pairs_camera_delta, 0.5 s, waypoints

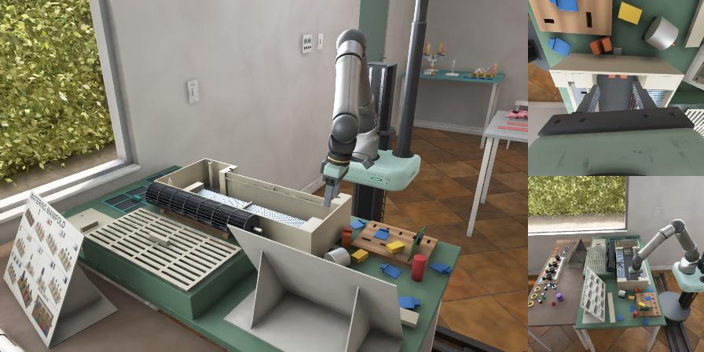R 204 67 1171, -10 90 43, -46 34 -82, 61. Base. Camera 688, -2 -92 -40

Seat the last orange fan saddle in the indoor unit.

position x=+58 y=+16 z=+9 rotation rx=+5.6 ry=-15.3 rz=+5.2 grip=-3 | base forward=+0 left=+0 turn_left=+0.0
